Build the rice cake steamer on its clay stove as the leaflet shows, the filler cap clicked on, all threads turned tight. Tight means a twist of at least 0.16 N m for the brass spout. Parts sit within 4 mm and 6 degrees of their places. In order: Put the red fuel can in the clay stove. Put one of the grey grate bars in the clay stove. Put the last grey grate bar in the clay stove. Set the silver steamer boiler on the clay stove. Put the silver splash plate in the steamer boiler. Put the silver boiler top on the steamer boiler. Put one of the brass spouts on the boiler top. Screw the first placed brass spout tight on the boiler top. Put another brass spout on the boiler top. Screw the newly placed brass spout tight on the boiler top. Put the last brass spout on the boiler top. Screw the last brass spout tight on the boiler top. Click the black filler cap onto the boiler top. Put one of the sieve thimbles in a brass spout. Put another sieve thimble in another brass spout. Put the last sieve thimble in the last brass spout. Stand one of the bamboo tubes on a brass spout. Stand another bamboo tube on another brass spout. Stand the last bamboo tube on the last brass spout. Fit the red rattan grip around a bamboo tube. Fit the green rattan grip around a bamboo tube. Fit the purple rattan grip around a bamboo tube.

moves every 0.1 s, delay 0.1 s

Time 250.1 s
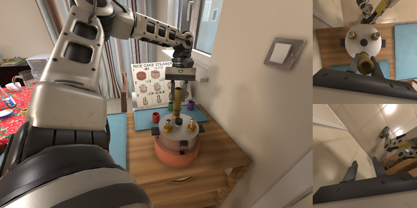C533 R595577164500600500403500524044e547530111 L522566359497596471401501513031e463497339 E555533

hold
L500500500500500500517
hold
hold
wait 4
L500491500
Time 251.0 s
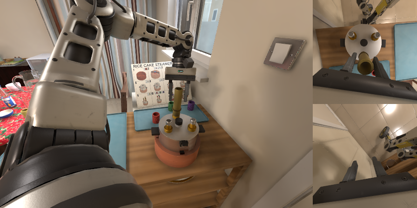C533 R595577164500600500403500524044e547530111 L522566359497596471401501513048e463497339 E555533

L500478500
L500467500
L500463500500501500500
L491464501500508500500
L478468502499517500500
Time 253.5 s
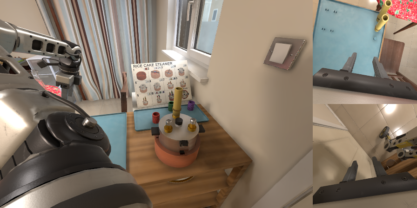C533 R595577164500600500403500524044e547530111 L395573376463593494486501599048e413501310 E555533

L436515510501518502500
L437515509501518502500
L438515509501516502500
L438515509501513502500
L450512507501512502500
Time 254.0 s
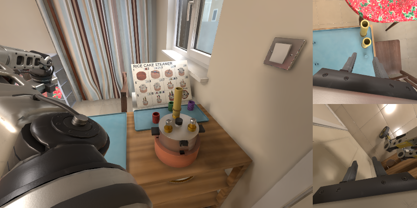C533 R595577164500600500403500524044e547530111 L362581381462592506517500599048e408512311 E555533

L465508506501511502500
L480503503501508502500
hold
hold
hold
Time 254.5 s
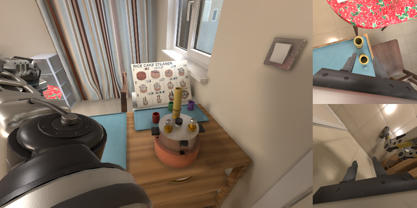C533 R595577164500600500403500524044e547530111 L349585383461591513530500595048e408523315 E555533

L499509502500500501500
L499518503
L499523503
L499523501499500500500
L500523500
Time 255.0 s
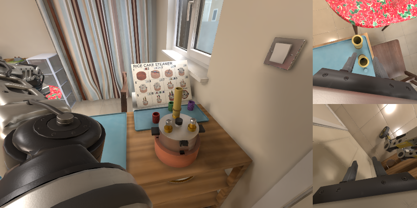C533 R595577164500600500403500524044e547530111 L349593384461591512530500595048e408528318 E555533

L500523500
L500521500
L500517500
L500510500
hold
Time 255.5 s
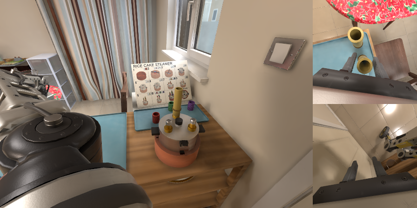C533 R595577164500600500403500524044e547530111 L349603384461591512530501595048e409533320 E555533

hold
hold
L500500500500500500460
L500500500500500500460
L500500500500500500460
L500500500500500500490
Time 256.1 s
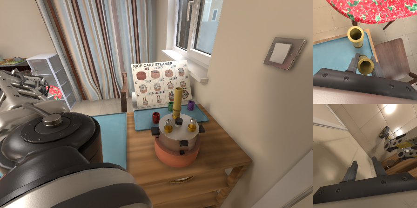C533 R595577164500600500403500524044e547530111 L349603384461591512530501595032e409534320 E555533

L500500500500500500490
L500500500500500500490
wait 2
L500493500
L500480500
L507471497500496500500
L519471494500488500500e496470487
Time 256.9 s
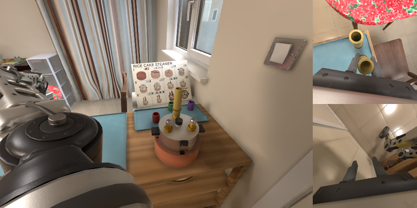C533 R595577164500600500403500524044e547530111 L350596383461591511528501596032e409528318 E555533

L534474490500484500500
L547479488501485500500
L555482485500486500500
L558483484500485499500
L559484484500484499500
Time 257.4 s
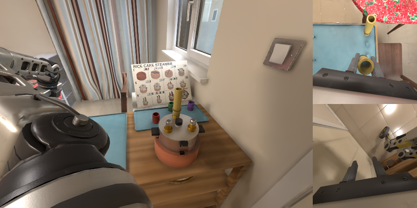C533 R595578164500600500403500524044e547530111 L374585376458591500500500600032e409509310 E555533

L560485484500483499500e508479495
L561485483499482499500e508485498
L560484483499482499500e508487500
L560484484500482499500
L560484484500481499500
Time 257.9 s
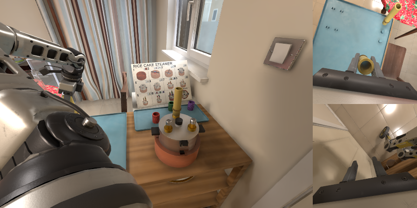C533 R595577164500600500403500524044e547530111 L403576368460591489472500596032e413500308 E555533

L561485483499481499500
L562485484499482499500
L562484484500482499500
L561484484500482499500
L561484484499482499500
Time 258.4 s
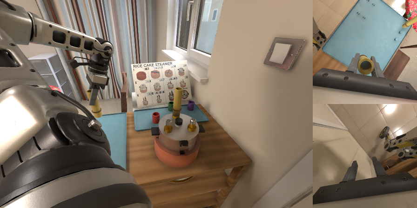C533 R595577164500600500403500524044e547530111 L436567359465591477443499582032e418496313 E555533

L562484484499482498500
L562484484500481498500
L562484484500481499500
L562484485499482499500
L563484485499482498500
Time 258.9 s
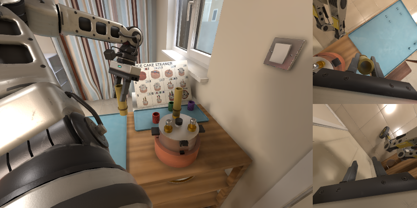C533 R595577164500600500403500524044e547530111 L471558350475591467417498556032e430494323 E555533

L563483485500481498500
L563482485500481498500
L563483486500482498500
L563483486500482498500
L563483486500481498500e536490505
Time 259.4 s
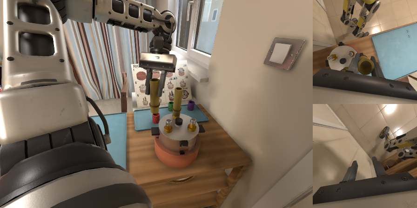C533 R595577164500600500403500524044e547530111 L501550342486591461405499530032e445488328 E555533

L564483486500481498500e532501511
L561492488500482498500e529509516
L555508489499483498500e528512516
L541520492499487498500e521514514
L522523497500493498500e510514512
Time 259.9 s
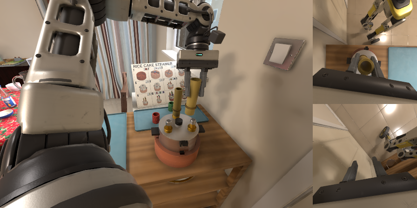C533 R595577164500600500403500524044e547530111 L531548334499591459400498500032e463488333 E555533

L508518500e502510508
L502509501
hold
hold
hold
hold
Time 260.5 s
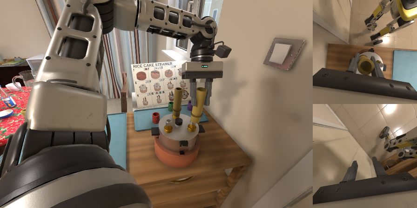C533 R595577164500600500403500524044e547530111 L535555334502591459400500496032e466492336 E555533

hold
L500500502
L500500505
L500500506499500500500
L500500505
L500501505499500501500
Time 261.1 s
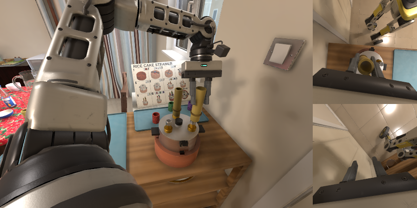C533 R595577164500600500403500524044e547530111 L535555336502591459400500496032e466493337 E555533

L500501505
L500502504
L500503503
L500504502
L500505501
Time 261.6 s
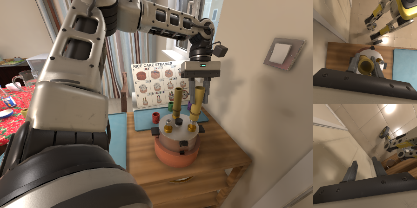C533 R595577164500600500403500524044e547530111 L535555338501591458400499496032e467494337 E555533

L500506500
L500506500
L500505500
L500505500
L500505500
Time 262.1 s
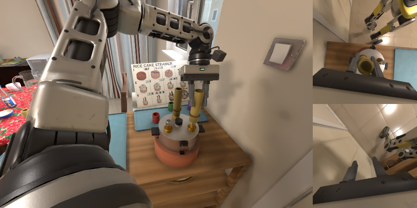C533 R595577164500600500403500524044e547530111 L535559338501591458400499496032e468495338 E555533

L500505500
L499505500
L499506500
L500506500
L500500500
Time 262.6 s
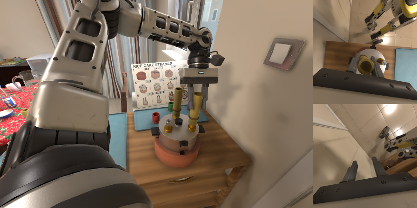C533 R595577164500600500403500524044e547530111 L535561338501591458400500496032e468495339 E555533

hold
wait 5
L500499500
hold
hold
L501500499
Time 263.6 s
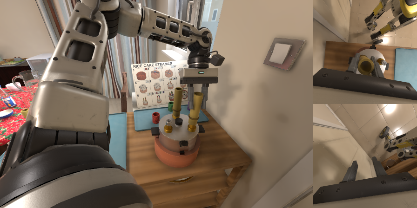C533 R595577164500600500403500524044e547530111 L535561338501591458400499496032e468495338 E555533

L501502499
L500504500
L499505501
L500505500
L500505500
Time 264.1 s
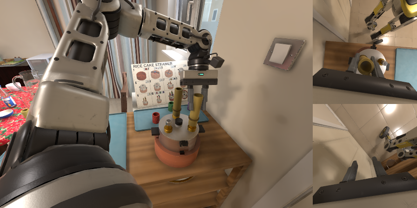C533 R595577164500600500403500524044e547530111 L535563338501591458400499496032e468496339 E555533

L500505500
L500505500
L500505500
L500505500
L500505500
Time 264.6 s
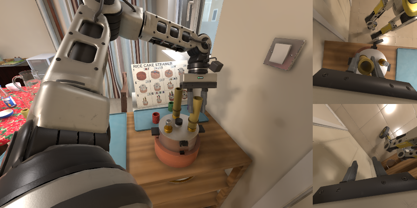C533 R595577164500600500403500524044e547530111 L535565338501591458400499496032e468496339 E555533

hold
hold
L500500501
hold
hold
hold
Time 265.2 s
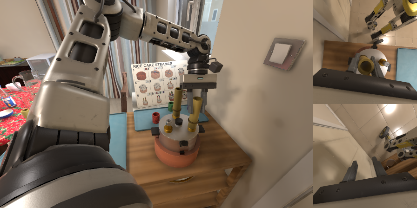C533 R595577164500600500403500524044e547530111 L535565338501591458400499496032e469496339 E555533

L500501500500500500516
hold
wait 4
L500499500
L500490500
L500476500
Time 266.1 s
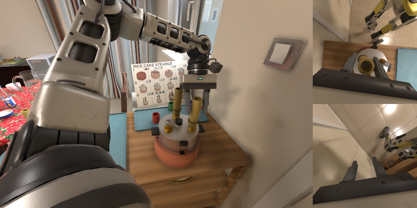C533 R595577164500600500403500524044e547530111 L535565338501591458400499496048e468496339 E555533

L500466500
L500462499500501500500
L490464501499508500500
L476467504498516500500
L458481508497518500500
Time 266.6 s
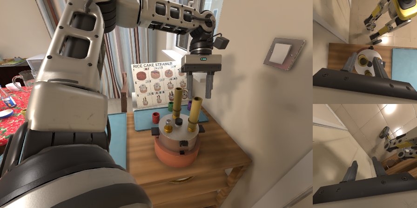C533 R595577164500600500403500524044e547530111 L533549338499591458400500501048e467491336 E555533

L444498510497516500500
L436510511497515501500e453525506
L435513511498516501500e455525502
L435514511498517502500e460514493
L436515511498517502500e465504486
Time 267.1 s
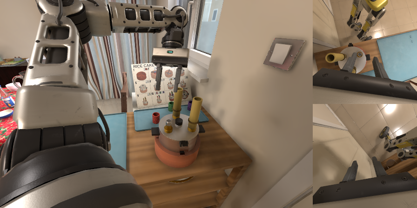C533 R595577164500600500403500524044e547530111 L501548344485588456406501534048e443501336 E555533

L435515511498517502500e469496481
L435514512498517502500e475486476
L434513512498517502500e484476472
L434514513499517502500e493470471
L434514513499517502500e496475474
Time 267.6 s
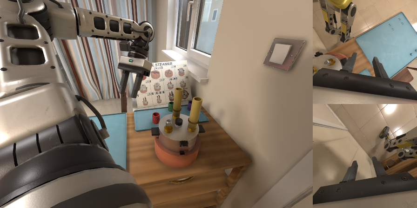C533 R595578164500600500403500524044e547530111 L467555351470586459420501560048e431493324 E555533

L434513513499517502500e491488480
L434513513499517502500e485499484
L434513513499517503500e484502486
L434513514499517503500e486502487
L434513514499517503500e484506487
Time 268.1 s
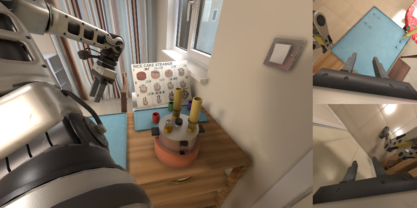C533 R595577164500600500403500524044e547530111 L436562357458584467440501580048e426491316 E555533

L435514514500517502500e484508488
L435514514500517502500e486507489
L435513514500517503500
L435513514500517503500
L434513514500517503500
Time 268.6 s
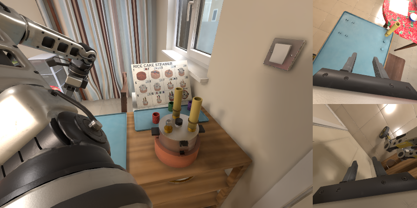C533 R595577164500600500403500524044e547530111 L402569364447582480466501594048e418495311 E555533

L435513514500517503500
L435513514500518503500
L436513515501518503500
L436513515501517503500
L436513514501517503500
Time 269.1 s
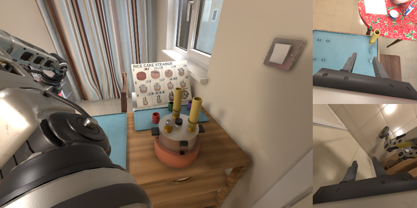C533 R595577164500600500403500524044e547530111 L367577372440580497497501600048e412502309 E555533

L437512514501515503500e487534503
L439511513501513502500
L450510511501512502500
L464506509501512503500
L479502506501509503500
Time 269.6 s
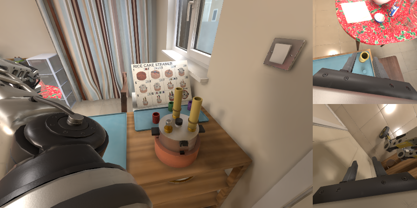C533 R595577164500600500403500524044e547530111 L337584379439578514522500597048e407520313 E555533

L491500502
hold
hold
hold
L499501501
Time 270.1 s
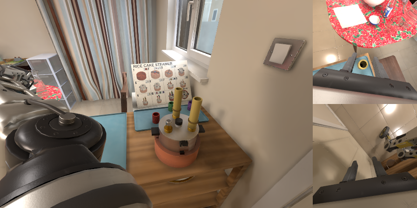C533 R595577164500600500403500524044e547530111 L331584380439577519530500595048e406524313 E555533

L498509502
L498518503
L499523502
L500523500
L501523500
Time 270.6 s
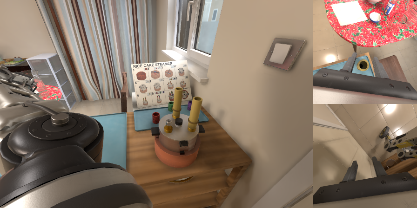C533 R595577164500600500403500524044e547530111 L331592381439577519530500595048e407529316 E555533

L500523500
L500521501
L500517500
L500509500
hold
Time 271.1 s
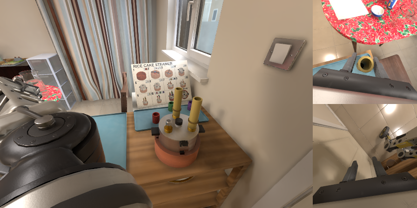C533 R595577164500600500403500524044e547530111 L331603381438576519530500595048e408538318 E555533

hold
L500500500
hold
L500500500500501500460
L500500500500501500460
L500500499500500500460
L500500500500499500490
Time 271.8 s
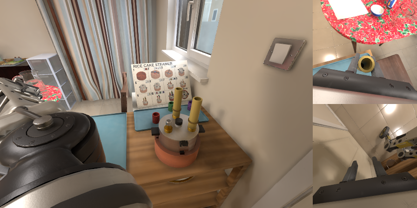C533 R595577164500600500403500524044e547530111 L331603381439576520531500595032e408538318 E555533

L500500500500500500490
L501500500500500500490
hold
L500500500
L500498500
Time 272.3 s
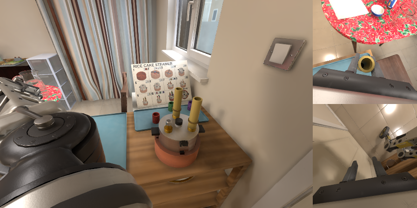C533 R595577164500600500403500524044e547530111 L331603381438576519530500595032e408538318 E555533

L500488500
L501476499500499499500e495485493
L512471495500493499500e495471489
L525473491500487500500e497462490
L539478489500486501500
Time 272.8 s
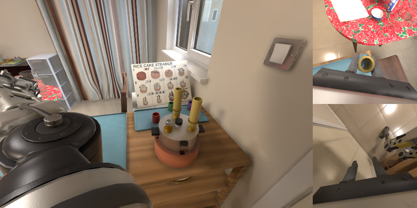C533 R595577164500600500403500524044e547530111 L334593380438577515523500597032e407526314 E555533

L549483487500488500500
L555486484500489500500
L557487483500487500500
L559487483500485499500e507477495
L559488483500485499500e506483497
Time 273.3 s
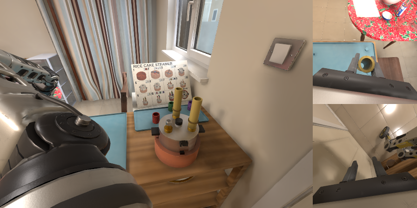C533 R595577164500600500403500524044e547530111 L358585373435576502503500600032e409509310 E555533

L559487482500485500500e507485499
L559487482499484500500e507489502
L560487482499484499500
L560488482499484499500
L560488482500484499500
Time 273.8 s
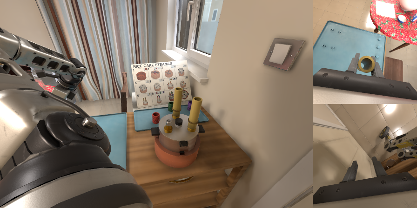C533 R595578164500600500403500524044e547530111 L393577363438576483474500596032e414500310 E555533

L561488483500484499500
L560487483499484500500e514494515
L560487483499484500500e522487516
L561487483499484499500e526483516
L562487483500484499500e528483515
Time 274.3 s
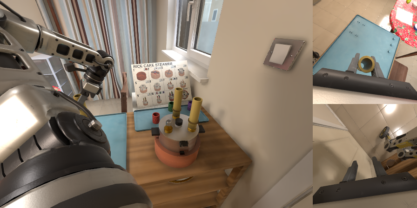C533 R595577164500600500403500524044e547530111 L425569354444576467448500586032e423495318 E555533

L561487483500484499500e530483514
L561487483499484499500e529487513
L562486483500484499500e525493513
L562487484500484499500e522497513
L562486484500483499500e524496512
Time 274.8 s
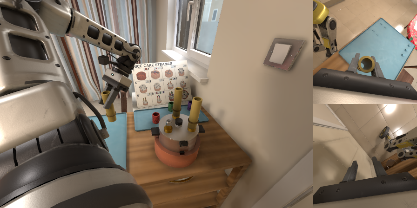C533 R595578164500600500403500524044e547530111 L455562346454576454429499570032e435490323 E555533

L562486484499483499500e527494510
L563486484500484499500e526497510
L563486485500484498500
L561487485500485498500
L559489486500486499500e527499508
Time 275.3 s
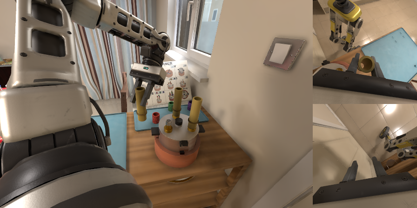C533 R595577164500600500403500524044e547530111 L487555337468576444412499548032e450487329 E555533

L547495489500488499500e520503509
L532501493499490499500e511506508
L518502497500493499500e504505505
L507501499500496499500e499503502
hold
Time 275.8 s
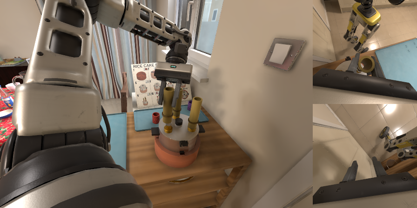C533 R595578164500600500403500524044e547530111 L508553331479576439405499531032e460488332 E555533

hold
hold
L501500502
L501500504
L501501505
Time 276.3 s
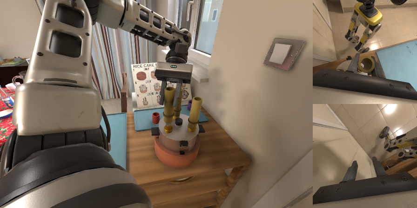C533 R595577164500600500403500524044e547530111 L509553332481576438405500530032e460489333 E555533

L502501506
L502501506
L501501505
L501502504
L501503504499500500500
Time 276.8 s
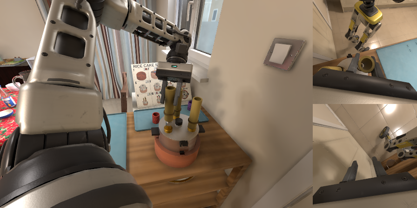C533 R595577164500600500403500524044e547530111 L510554334481576438405500530032e461489334 E555533

L501504502
L500505500
L500505500
L500506500
L500506500
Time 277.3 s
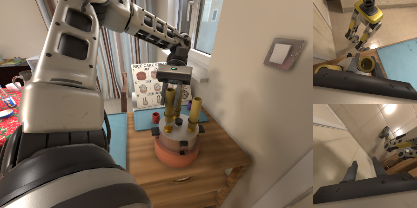C533 R595577164500600500403500524044e547530111 L510557335481576437405500530032e462491335 E555533

L500506500
L500506500
L500499500
hold
hold
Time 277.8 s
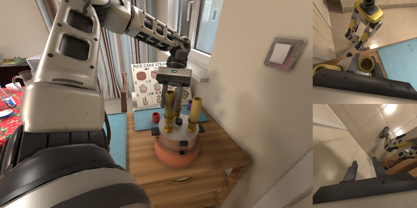C533 R595577164500600500403500524044e547530111 L510557335481576437405500530032e462491335 E555533

hold
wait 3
L500499500
hold
L500500500501500500500
L500501500
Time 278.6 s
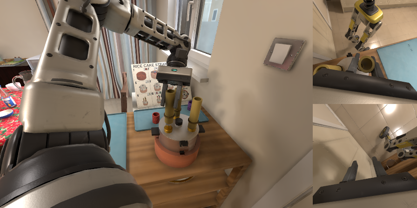C533 R595577164500600500403500524044e547530111 L510557335481576438405500530032e462491335 E555533

L500503500
L500506501
L499507501
L500506500
L500505500
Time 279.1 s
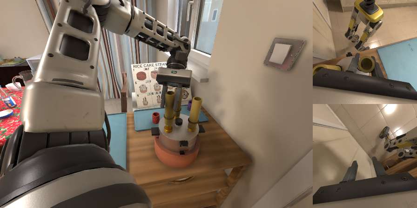C533 R595577164500600500403500524044e547530111 L510559335481576438405500530032e463491335 E555533

L500505500
L500505500
L500507500
L500500500
hold
